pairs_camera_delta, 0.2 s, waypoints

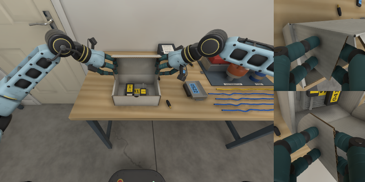R 102 -100 512, -56 20 80, -82 -21 -53, 1, tips 18 -8 131, 19 9 132, -19 11 131, -19 -6 128. L -105 -100 512, 57 20 80, 82 -20 -54, 0, tips 18 9 132, 19 -7 129, -19 -9 131, -19 8 131. Base. Head 0 50. Camera 497, 0 -64 -77

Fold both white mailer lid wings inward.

R: position x=-3 y=+18 z=+3 rotation rx=+7.5 ry=-2.2 rz=+0.5 grip=-1 thumb thumb_x=+1 thumb_y=+11 thumb_z=-5 index index_x=+0 index_y=-18 index_z=-10 middle middle_x=+0 middle_y=-19 middle_z=-9 ring ring_x=+0 ring_y=+7 ring_z=-1 | L: position x=+3 y=+18 z=+4 rotation rx=+7.0 ry=+2.2 rz=-0.5 thumb thumb_x=+0 thumb_y=-13 thumb_z=-6 index index_x=+0 index_y=+9 index_z=-2 middle middle_x=+0 middle_y=+19 middle_z=-9 ring ring_x=+0 ring_y=-14 ring_z=-7 | base forward=+0 left=+0 turn_left=+0.0
